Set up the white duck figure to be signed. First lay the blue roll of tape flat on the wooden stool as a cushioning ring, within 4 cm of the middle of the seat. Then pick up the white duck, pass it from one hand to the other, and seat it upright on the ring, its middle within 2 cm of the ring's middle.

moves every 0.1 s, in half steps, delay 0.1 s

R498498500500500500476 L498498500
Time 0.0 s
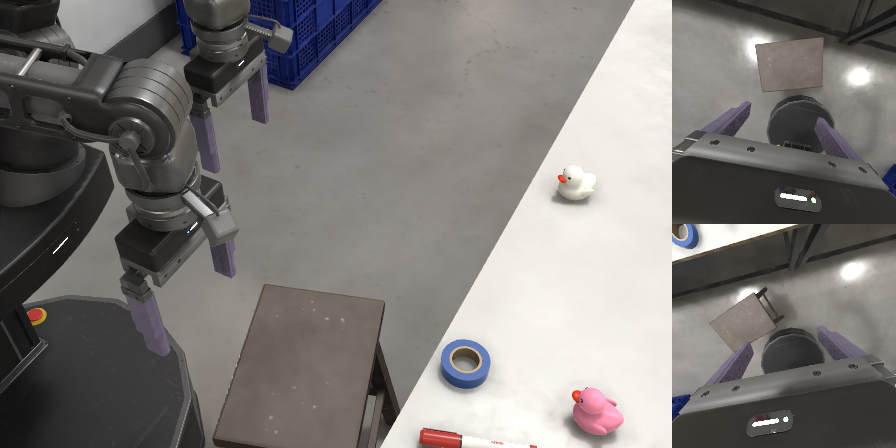C546 R454669382500600500451500413110e370596394 L458676460500600500451500413110e394589513

R506502501500500498500
R519508503499498496500
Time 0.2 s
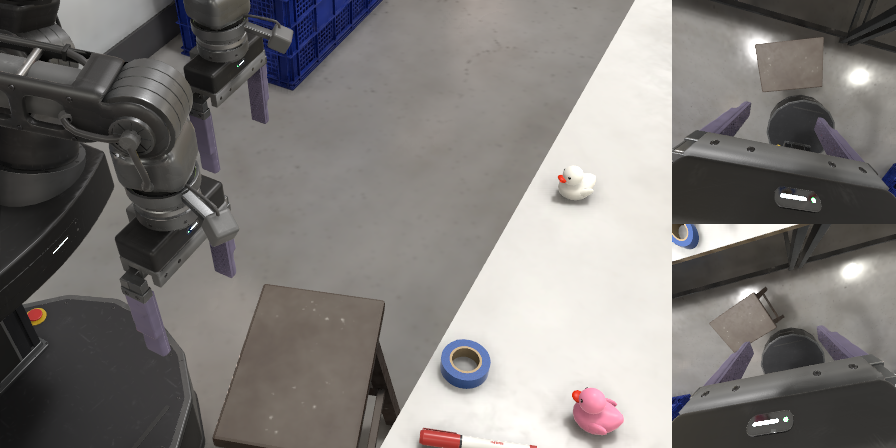C546 R454669382500600500451500413110e370596394 L458676460500600500451500413110e394589513

R541514506497496490500
R566522509494494485500
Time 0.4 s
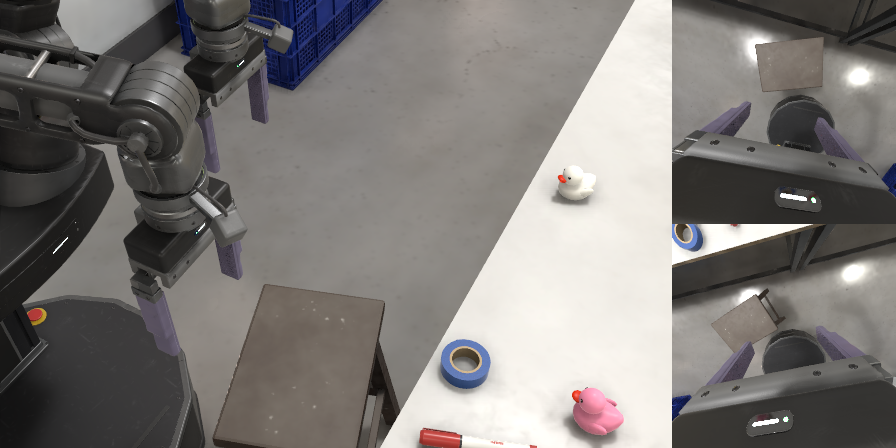C546 R457671382502600499452500412102e371597395 L458676460500600500451500413110e394589513

R583526512491492477500
R597528514489490469500
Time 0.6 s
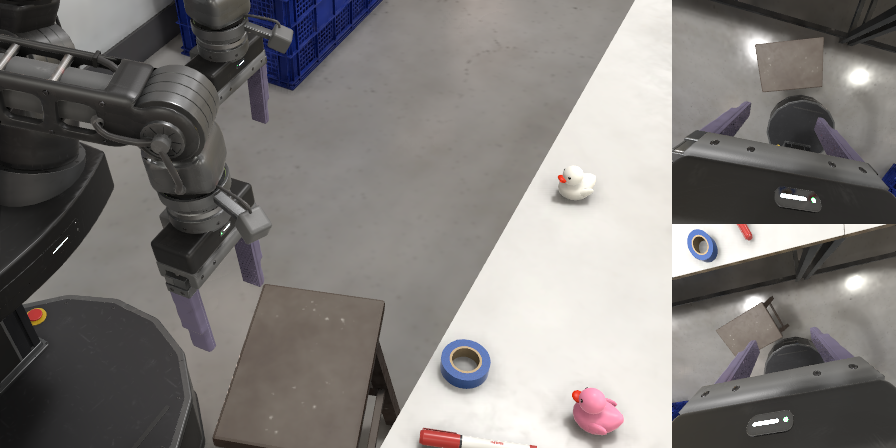C546 R466673383508600497454501411086e375599396 L458676460500600500451500413110e394589513

R601524515489486467500
R601520515487486466500
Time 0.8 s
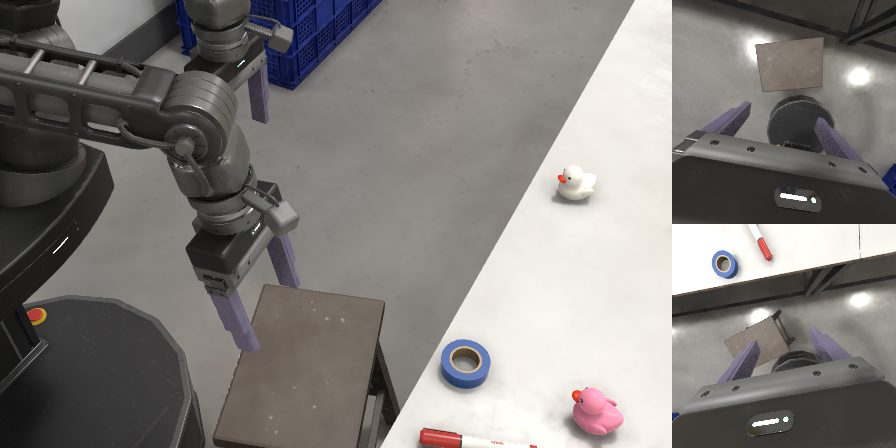C546 R477677385520598493458502409086e378601398 L458676460500600500451500413110e394589513

R599518516487488464500
R598516518487486464500
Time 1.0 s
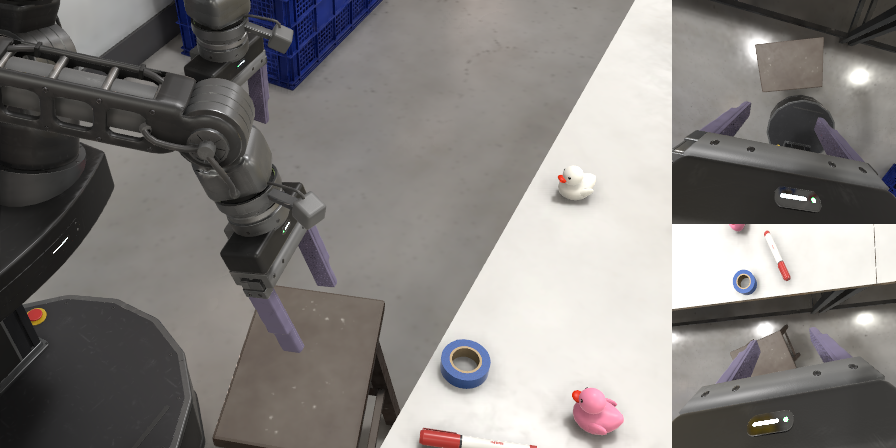C546 R488679387532594490463503407086e381604400 L458676460500600500451500413110e394589513

R598516518487486464500
R600518518489486463500
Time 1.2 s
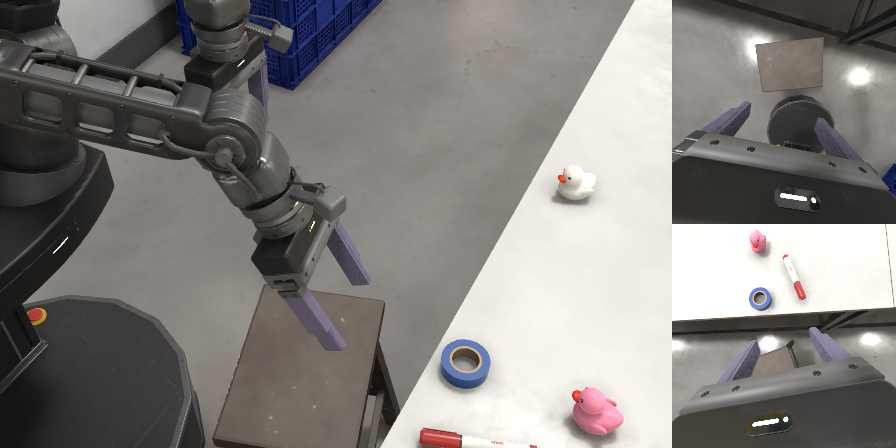C546 R499682389545589488469503405086e384606401 L458676460500600500451500413110e394589513

R597524514489488465500
R591534511489488469500
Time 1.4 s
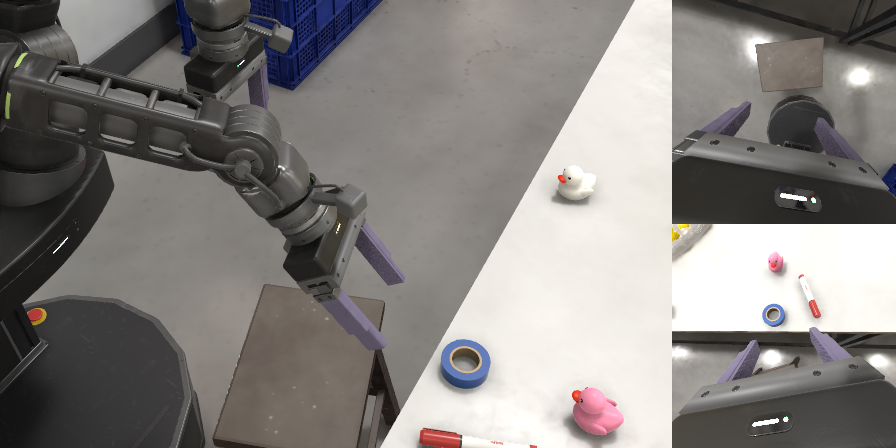C546 R510684391556582487474502404086e388610403 L458676460500600500451500413110e394589513

R572536506490490475500
R549534501493494481500
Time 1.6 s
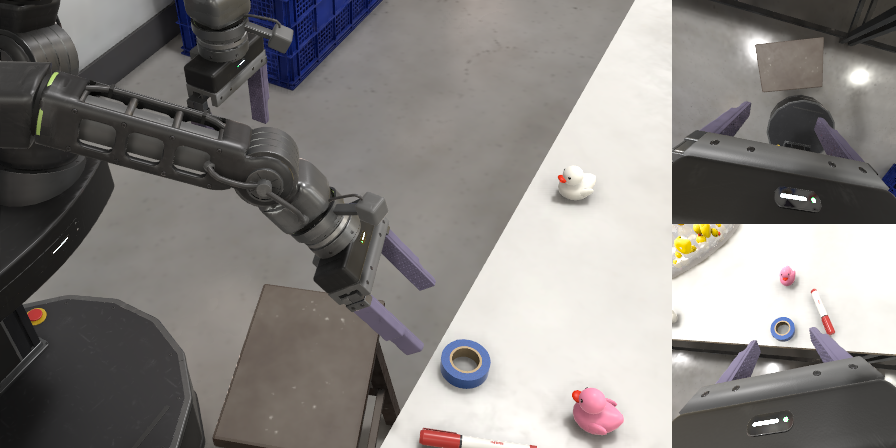C546 R520689392564575486478501402086e393615405 L458676460500600500451500413110e394589513

R528522500496496486500
R512512498
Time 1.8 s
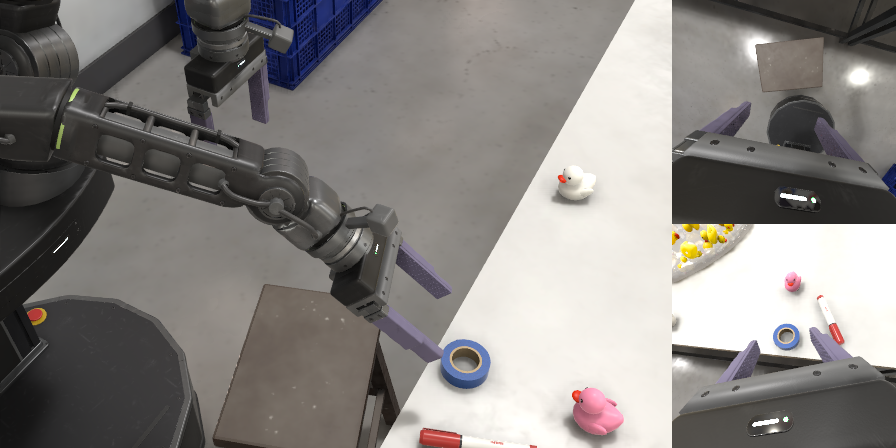C546 R525692392569571486480500402086e396620406 L458676460500600500451500413110e394589513

R504504497
hold
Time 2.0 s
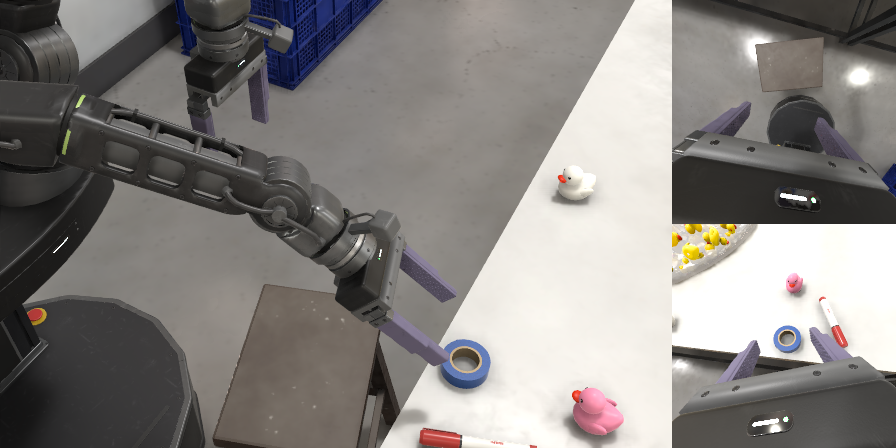C546 R526693392570570486480500402086e397621406 L458676460500600500451500413110e394589513

hold
hold
hold
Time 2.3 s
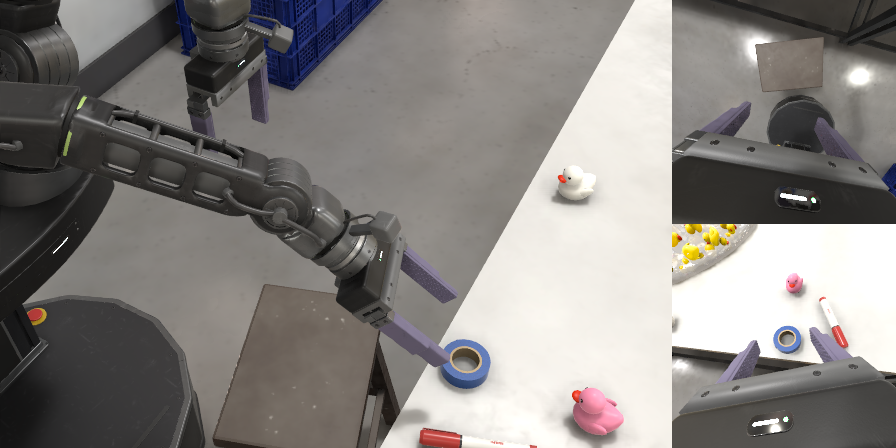C546 R526694392570570486480500402086e397621406 L458676460500600500451500413110e394589513

R496498499
R496496499
R496496499
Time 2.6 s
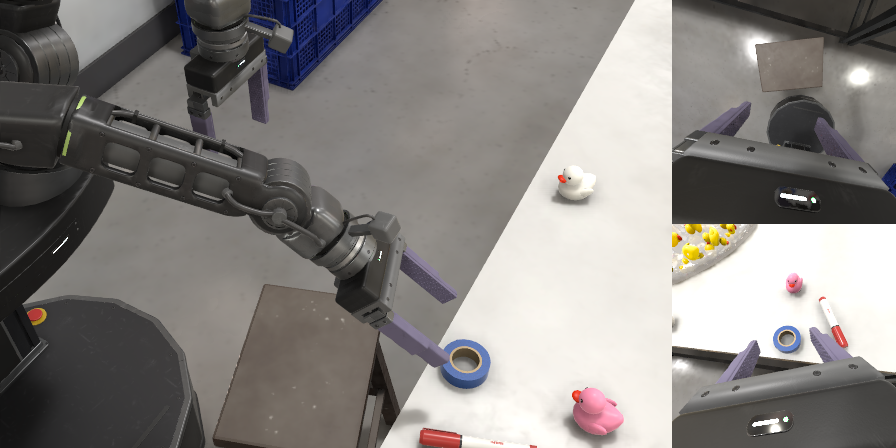C546 R526694392570570486480500402086e397621406 L458676460500600500451500413110e394589513

hold
hold
R498498498
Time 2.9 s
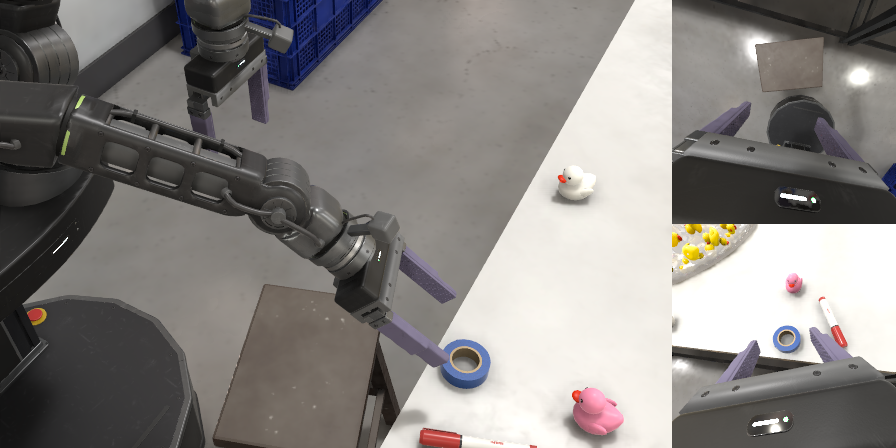C546 R526693392570570486480500402086e397621406 L458676460500600500451500413110e394589513

R504508497
R510520497
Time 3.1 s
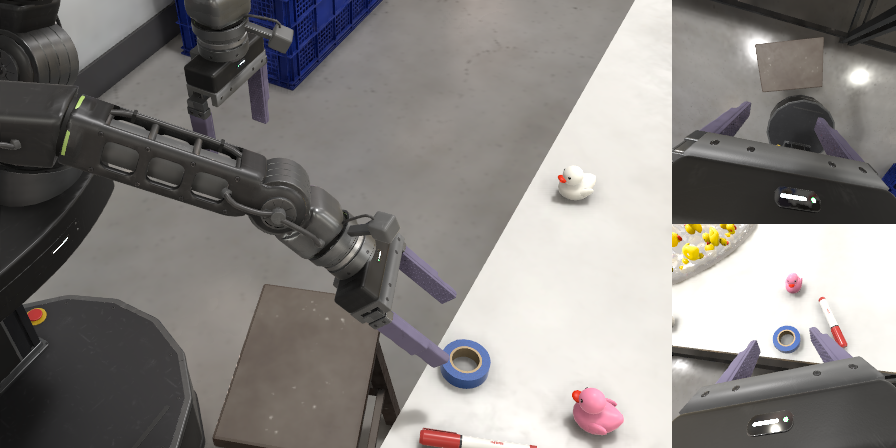C546 R526694392570570486480500402086e397621406 L458676460500600500451500413110e394589513

R516534496
R521540493502500498500
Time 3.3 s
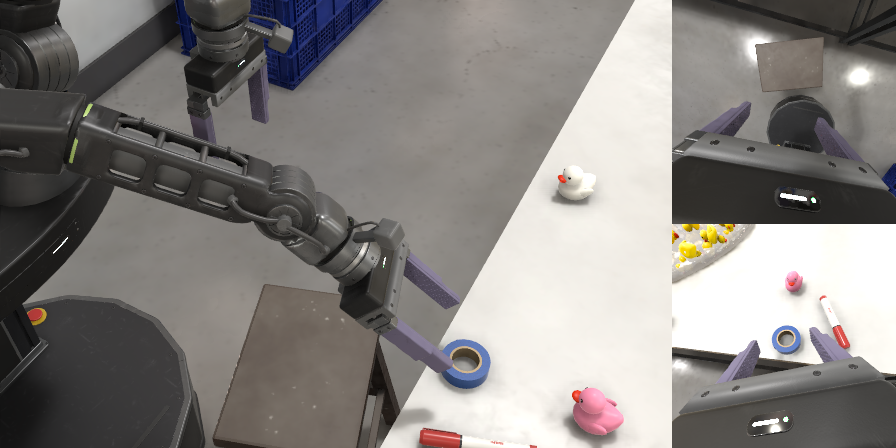C546 R527697391570570486480500402086e398623406 L458676460500600500451500413110e394589513

R521540495
R519536495
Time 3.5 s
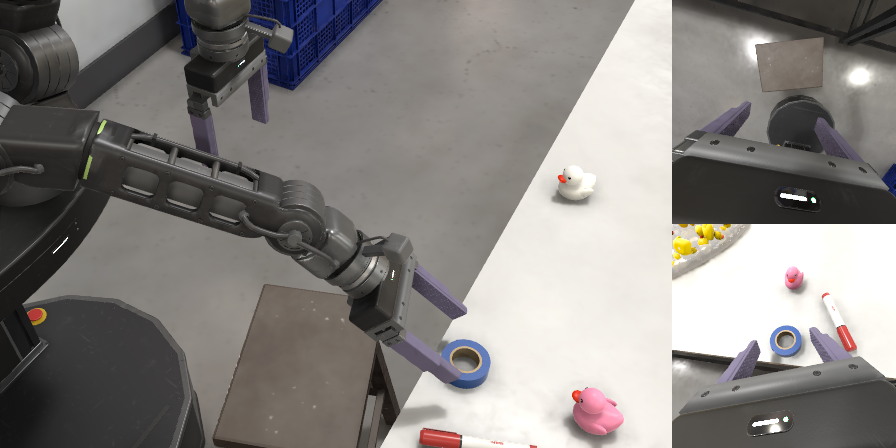C546 R530702391570570486480500402086e400628405 L458676460500600500451500413110e394589513

R516528496
R510522497
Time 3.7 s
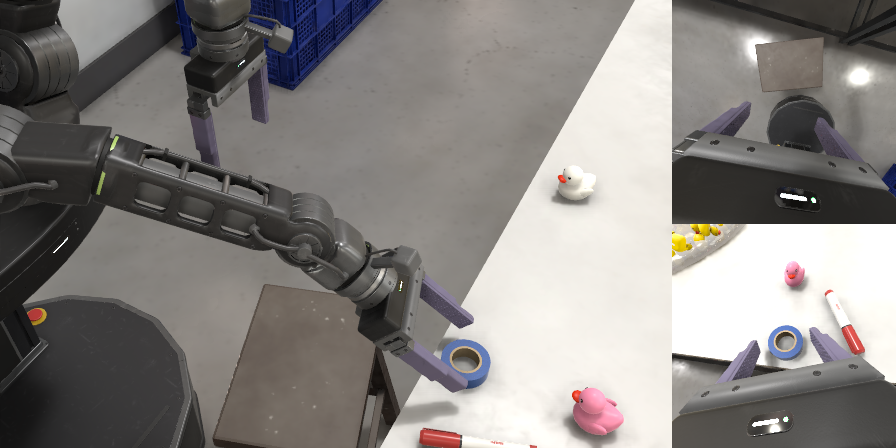C546 R533706390570570486480500402086e403633404 L458676460500600500451500413110e394589513

R506514499
R504508497
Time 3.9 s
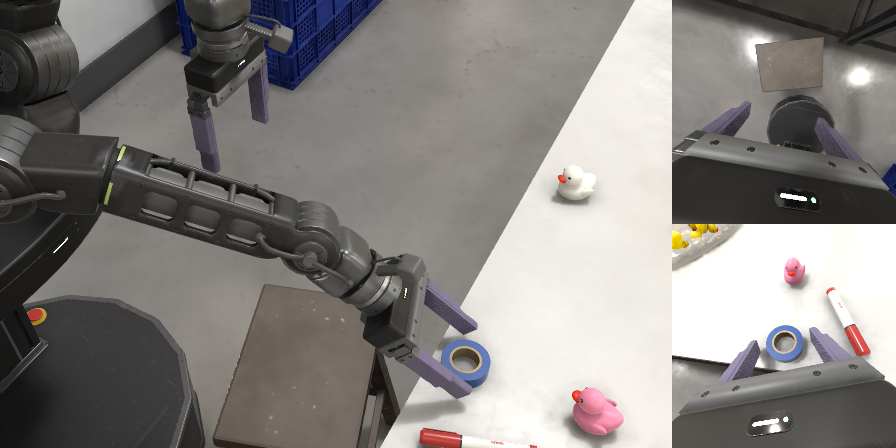C546 R534708390570570486480501402086e404637404 L458676460500600500451500413110e394589513

hold
hold
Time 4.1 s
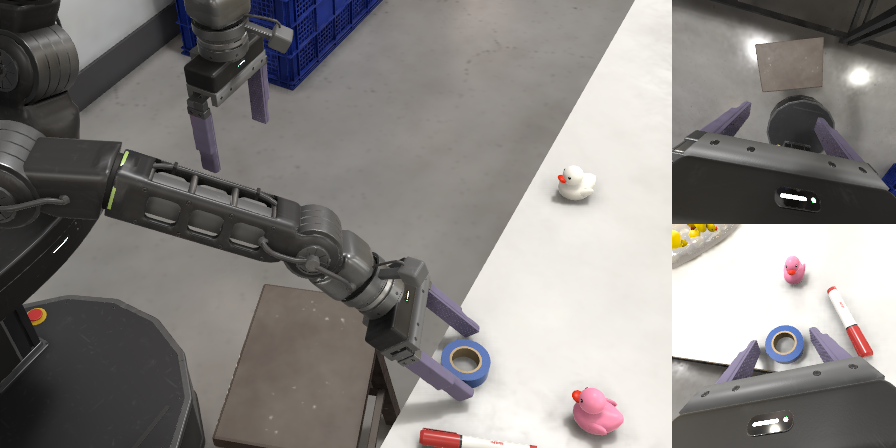C546 R534709390571570486480501402086e405638404 L458676460500600500451500413110e394589513

R498498500
hold
R498498500500500500460
R498498500500500500460
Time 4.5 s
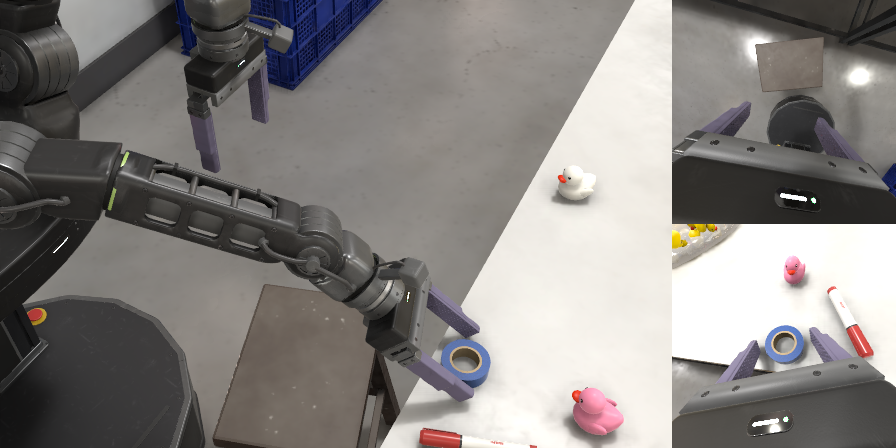C546 R534709390571569486480501402086e405639404 L458676460500600500451500413110e394589513

R498498500500500500460
R496498499500500500460
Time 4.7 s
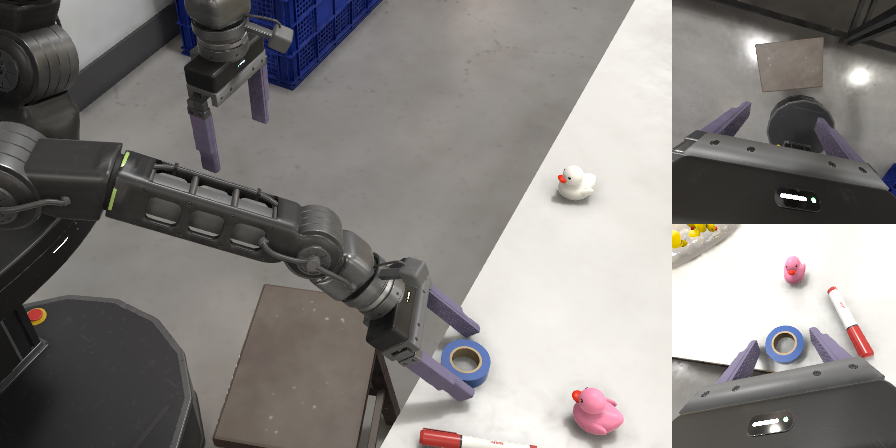C546 R534709390571570486480501402082e405639404 L458676460500600500451500413110e394589513

R496498499500500500460
R498498500500500498460
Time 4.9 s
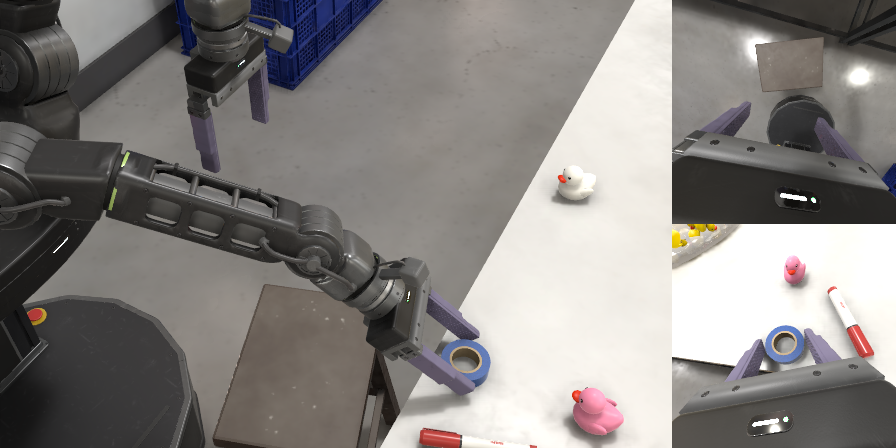C546 R534709390570570486480500402064e405639404 L458676460500600500451500413110e394589513

R498498500500500498490
R498498498500500500490
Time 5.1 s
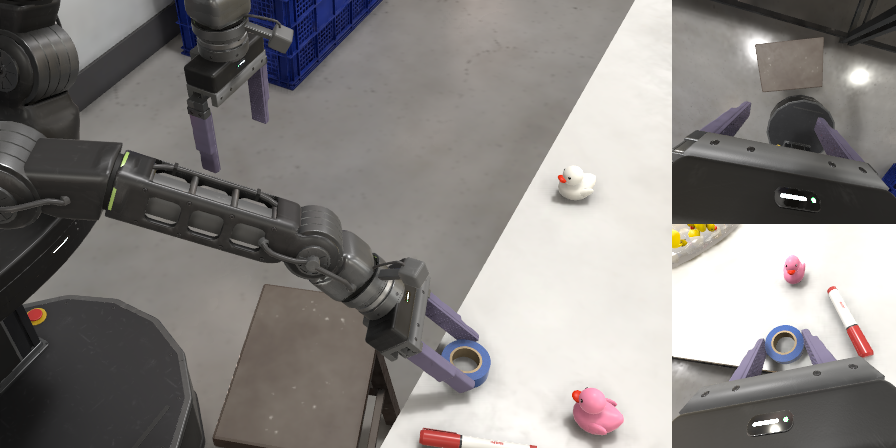C546 R534709390571569486480500402061e405638404 L458676460500600500451500413110e394589513

R498498498500500500490
hold
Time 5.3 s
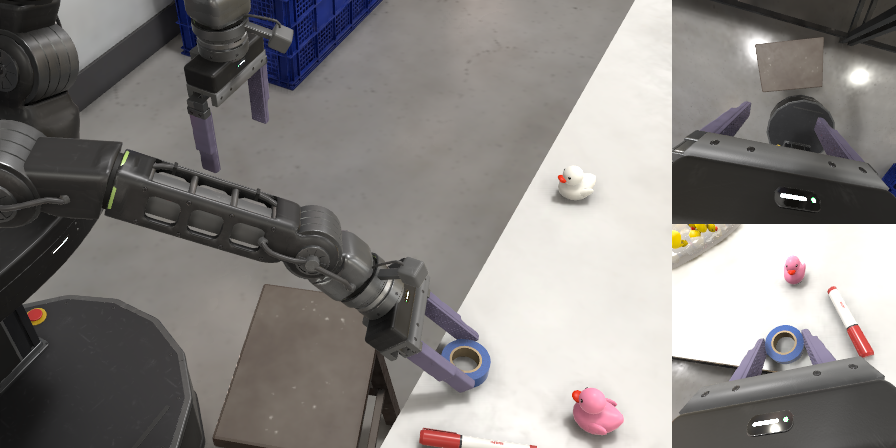C546 R534709390571569486480500402060e405639404 L458676460500600500451500413110e394589513

hold
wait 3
R498484500500498500500
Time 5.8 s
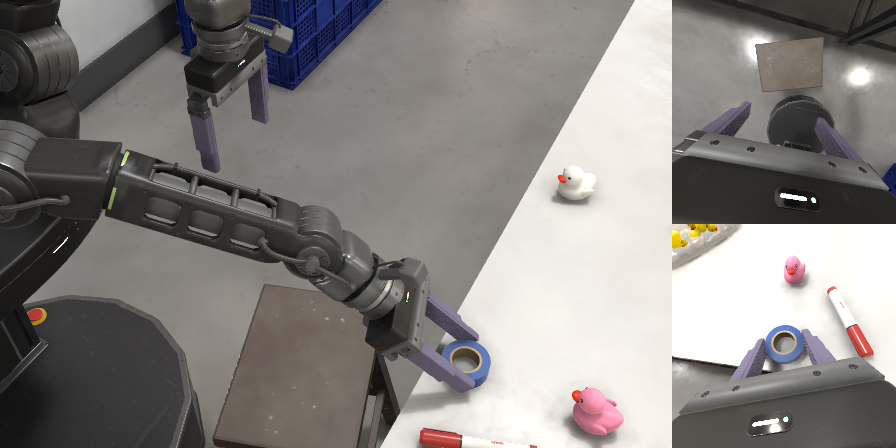C546 R534709390571569486480500402060e405638404 L458676460500600500451500413110e394589513

R496470503
R487460510500494502500
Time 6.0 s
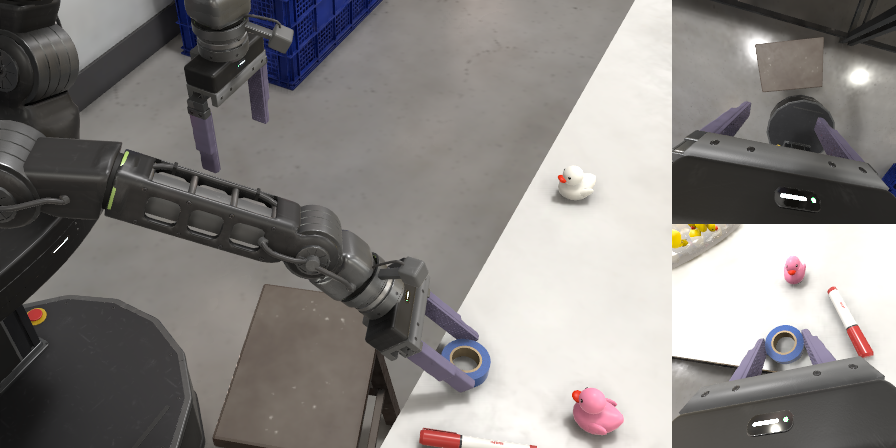C546 R534708390571569486481500402060e404638404 L458676460500600500451500413110e394589513

R475462522499488506500
R457484537499484508500
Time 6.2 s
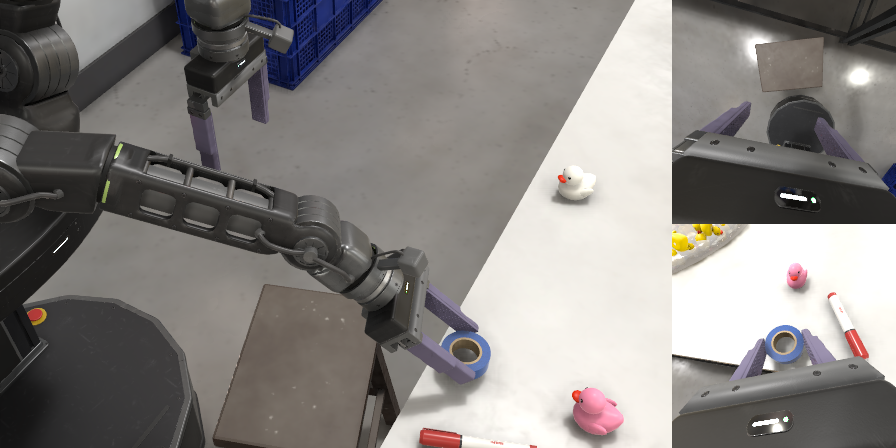C546 R533704391571570488483500401060e403635403 L458676460500600500451500413110e394589513

R443512553499484510500
R438534560499486508500
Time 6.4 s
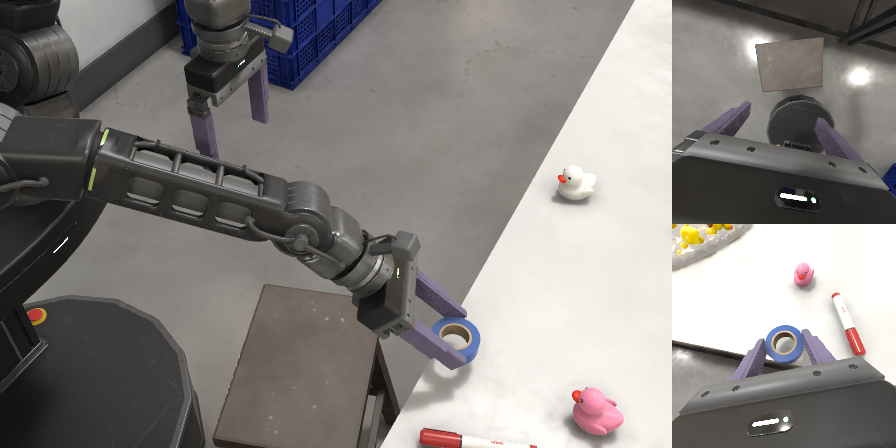C546 R529702395569572492489499401060e401629403 L458676460500600500451500413110e394589513

R434550562499486508500
R436558560501486506500
